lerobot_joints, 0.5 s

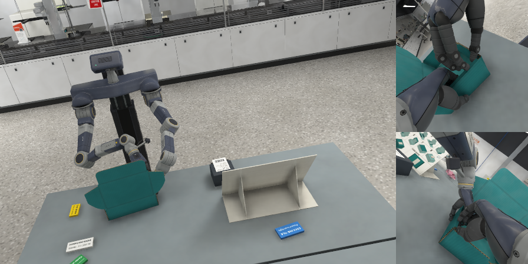R joints 8 50 -70 93 -1 -70 57, 556 79 888, 40 13 -91, 88 24 42, 16, tips 14 36 124, 22 63 125, 5 72 127, -13 74 125, -31 78 112. L joints 7 76 -54 17 89 -87 -93, 629 93 827, 1 0 -100, 15 99 0, 10, tips 17 -35 124, 22 -59 126, 4 -61 127, -9 -52 117, -22 -49 105. Torso joints 502. Base. Camera 2021 159 1932, -86 13 -50, 23 96 -14
{"right_j1.pos": 8.0, "right_j2.pos": 50.4, "right_j3.pos": -69.8, "right_j4.pos": 92.6, "right_j5.pos": -0.6, "right_j6.pos": -69.7, "right_j7.pos": 57.2, "right_grip.pos": 17, "right_thumb_x.pos": 14.5, "right_thumb_y.pos": 36.3, "right_thumb_z.pos": 123.8, "right_index_x.pos": 21.7, "right_index_y.pos": 62.5, "right_index_z.pos": 124.9, "right_middle_x.pos": 4.8, "right_middle_y.pos": 71.8, "right_middle_z.pos": 127.5, "right_ring_x.pos": -13.0, "right_ring_y.pos": 74.3, "right_ring_z.pos": 124.6, "right_little_x.pos": -30.8, "right_little_y.pos": 77.6, "right_little_z.pos": 112.0, "left_j1.pos": 6.6, "left_j2.pos": 75.9, "left_j3.pos": -54.0, "left_j4.pos": 17.4, "left_j5.pos": 89.0, "left_j6.pos": -87.2, "left_j7.pos": -93.2, "left_grip.pos": 11, "left_thumb_x.pos": 16.7, "left_thumb_y.pos": -34.6, "left_thumb_z.pos": 124.4, "left_index_x.pos": 21.9, "left_index_y.pos": -59.0, "left_index_z.pos": 125.5, "left_middle_x.pos": 4.1, "left_middle_y.pos": -61.1, "left_middle_z.pos": 126.5, "left_ring_x.pos": -8.6, "left_ring_y.pos": -52.1, "left_ring_z.pos": 117.2, "left_little_x.pos": -22.3, "left_little_y.pos": -49.1, "left_little_z.pos": 105.0, "t1.pos": 502.5, "forward.pos": 0.0, "left.pos": 0.0, "turn_left.pos": 0.0}

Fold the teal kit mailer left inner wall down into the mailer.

{"right_j1.pos": 13.0, "right_j2.pos": 55.1, "right_j3.pos": -66.3, "right_j4.pos": 102.3, "right_j5.pos": 10.5, "right_j6.pos": -79.7, "right_j7.pos": 49.3, "right_grip.pos": 99, "right_thumb_x.pos": 15.7, "right_thumb_y.pos": -17.7, "right_thumb_z.pos": 119.5, "right_index_x.pos": 20.8, "right_index_y.pos": 95.5, "right_index_z.pos": 124.9, "right_middle_x.pos": 4.3, "right_middle_y.pos": 95.9, "right_middle_z.pos": 124.9, "right_ring_x.pos": -12.7, "right_ring_y.pos": 97.0, "right_ring_z.pos": 120.6, "right_little_x.pos": -27.4, "right_little_y.pos": 96.2, "right_little_z.pos": 106.7, "left_j1.pos": 7.9, "left_j2.pos": 75.8, "left_j3.pos": -54.0, "left_j4.pos": 20.7, "left_j5.pos": 88.9, "left_j6.pos": -87.9, "left_j7.pos": -91.1, "left_grip.pos": 65, "left_thumb_x.pos": 15.7, "left_thumb_y.pos": -5.6, "left_thumb_z.pos": 124.3, "left_index_x.pos": 20.9, "left_index_y.pos": -89.8, "left_index_z.pos": 124.3, "left_middle_x.pos": 4.4, "left_middle_y.pos": -85.9, "left_middle_z.pos": 125.2, "left_ring_x.pos": -10.0, "left_ring_y.pos": -86.8, "left_ring_z.pos": 121.8, "left_little_x.pos": -25.7, "left_little_y.pos": -85.4, "left_little_z.pos": 110.5, "t1.pos": 502.4, "forward.pos": 0.2, "left.pos": 0.0, "turn_left.pos": 0.0}
